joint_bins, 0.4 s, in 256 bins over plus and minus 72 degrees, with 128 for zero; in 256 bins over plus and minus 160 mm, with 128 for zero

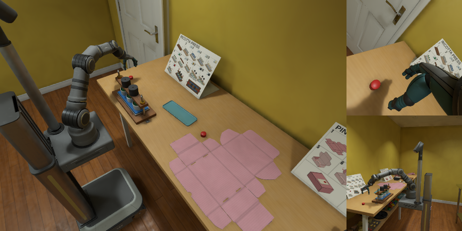R joints -40 36 4 72 -34 47 56, 520 352 1004, -1 0 -100, 100 8 -1, 66, tips 13 0 105, 20 79 106, 5 79 106. Torso joints 539. Base. Camera 47 -860 1780, 40 58 -71, 82 -57 0

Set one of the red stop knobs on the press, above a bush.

121 145 123 119 124 126 141 210 128 128 128 128 128 128 128 128 128 128 128 128 128
